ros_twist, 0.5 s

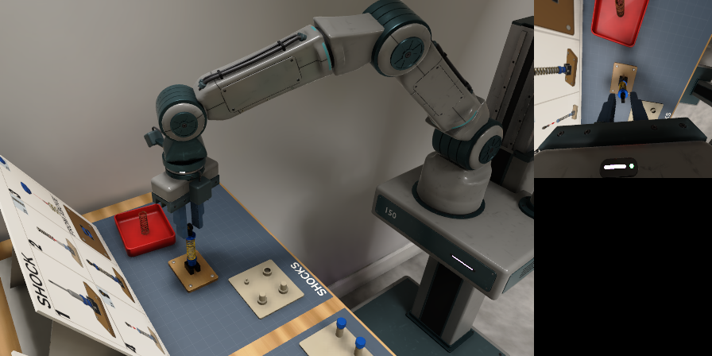R 663 -137 968, 0 0 -100, -97 -25 0, 26. Base. Camera 942 448 1517, -50 -65 -57, -81 59 4

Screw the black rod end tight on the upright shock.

twist: {linear: {x: -0.026, y: 0.003, z: 0.098}, angular: {x: -0.04, y: -0.24, z: -0.01}}
gripper: {position: 0.040}
cmd_vel: {linear: {x: 0.000, y: 0.000}, angular: {z: 0.000}}
